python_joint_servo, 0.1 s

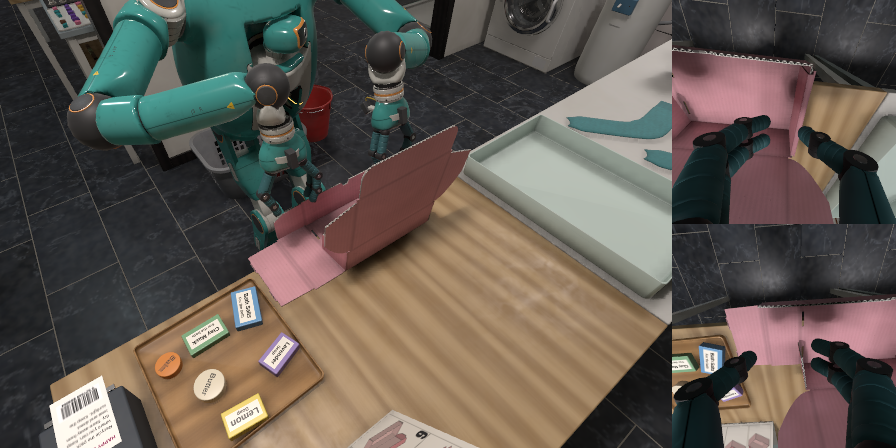R joints 68 62 -44 107 75 -97 -29, 490 -236 936, 15 -1 -99, 11 99 0, 60, tips 0 -39 146, 12 38 146, -12 38 146. L joints 77 23 -44 88 50 -105 -29, 536 13 925, 25 -2 -97, 4 100 -1, 30, tips 0 24 145, 12 -23 146, -12 -23 147. Torso joints 465. Base. Camera 961 -518 1480, -51 42 -75, 66 75 -2
right.servo_j([1.194, 1.077, -0.774, 1.875, 1.304, -1.697, -0.501])
right.gripper.move(0.060)
right.move_thumb(0.000, -0.039, 0.146)
right.move_index(0.012, 0.038, 0.146)
right.move_middle(-0.012, 0.038, 0.146)
left.servo_j([1.340, 0.400, -0.770, 1.534, 0.874, -1.827, -0.513])
left.gripper.move(0.030)
left.move_thumb(0.000, 0.024, 0.145)
left.move_index(0.012, -0.023, 0.146)
left.move_middle(-0.012, -0.023, 0.147)
torso.move(0.465)
base.move(0.000, 0.000, 0.000)

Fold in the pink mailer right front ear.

right.servo_j([1.193, 1.078, -0.774, 1.873, 1.304, -1.696, -0.503])
left.servo_j([1.341, 0.398, -0.771, 1.531, 0.873, -1.826, -0.514])
base.move(0.007, -0.007, -0.063)
